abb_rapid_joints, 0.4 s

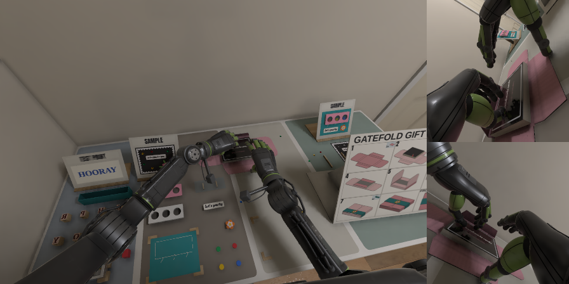R joints -10 19 -13 110 -28 -22 45, 492 -202 851, 68 5 -74, 73 4 68, 96, tips 15 -9 124, 21 102 125, 4 103 125, -13 102 122, -28 102 104. L joints 36 1 -47 64 66 -25 -66, 563 -136 833, 49 -35 -80, -18 86 -49, 16, tips 13 -34 122, 21 -64 125, 4 -65 125, -12 -65 121, -27 -67 109. Torso joints 457. Base. Head -7 49. Camera 93 -9 1424, 65 -8 -76, -12 -99 0
T_ROB_R: MoveAbsJ [-9.8,19.3,-13.5,110.0,-27.7,-21.8,45.2], vmax, fine, tool0;
T_ROB_R: g_MoveTo 96.0;
T_ROB_R: Set_thumb [14.6,-8.6,124.1];
T_ROB_R: Set_index [21.4,102.3,125.4];
T_ROB_R: Set_middle [3.6,102.7,125.5];
T_ROB_R: Set_ring [-12.8,102.3,121.5];
T_ROB_R: Set_little [-28.2,101.8,103.6];
T_ROB_L: MoveAbsJ [35.5,1.0,-47.3,63.6,66.2,-25.5,-66.0], vmax, fine, tool0;
T_ROB_L: g_MoveTo 15.7;
T_ROB_L: Set_thumb [13.0,-33.8,122.1];
T_ROB_L: Set_index [21.1,-64.5,125.4];
T_ROB_L: Set_middle [4.3,-64.7,125.1];
T_ROB_L: Set_ring [-12.3,-64.8,121.5];
T_ROB_L: Set_little [-27.5,-67.1,109.0];
Set_torso [457.5];
Set_base [0.0,0.0,0.0];
Set_head [-7.0,49.2];

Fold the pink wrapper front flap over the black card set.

T_ROB_R: MoveAbsJ [-7.1,18.7,-13.9,106.1,-27.5,-20.7,45.2], vmax, fine, tool0;
T_ROB_R: Set_thumb [14.7,-8.6,124.2];
T_ROB_R: Set_index [21.3,101.6,125.5];
T_ROB_R: Set_middle [3.6,102.4,125.6];
T_ROB_R: Set_ring [-12.7,102.0,121.5];
T_ROB_R: Set_little [-28.1,101.1,104.2];
T_ROB_L: MoveAbsJ [35.3,0.4,-47.6,59.8,70.6,-25.1,-70.8], vmax, fine, tool0;
T_ROB_L: g_MoveTo 47.3;
T_ROB_L: Set_thumb [28.0,-2.4,125.9];
T_ROB_L: Set_index [21.0,-64.2,125.7];
T_ROB_L: Set_middle [4.3,-64.6,125.1];
T_ROB_L: Set_ring [-12.3,-64.5,121.5];
T_ROB_L: Set_little [-27.3,-67.1,109.0];
Set_base [-0.1,0.0,0.0];
